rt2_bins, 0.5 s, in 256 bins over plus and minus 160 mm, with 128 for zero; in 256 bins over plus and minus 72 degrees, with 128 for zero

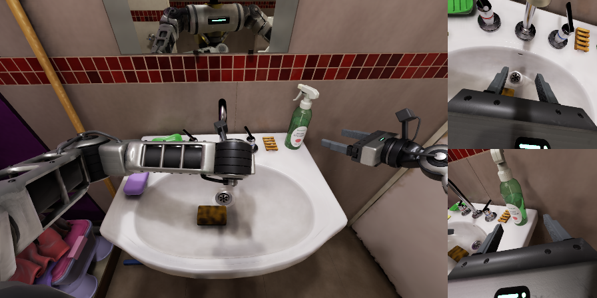R 613 -170 949, 64 69 -34, 74 -67 0, 84. L 455 116 893, 58 21 -79, 33 -94 -1, 56. Base. Head 17 42. Camera 120 24 1277, 71 22 -67, 29 -96 0

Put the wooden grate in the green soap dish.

0 128 128 128 128 128 128 59 189 60 135 130 120 128 125 128 128 128 128 128
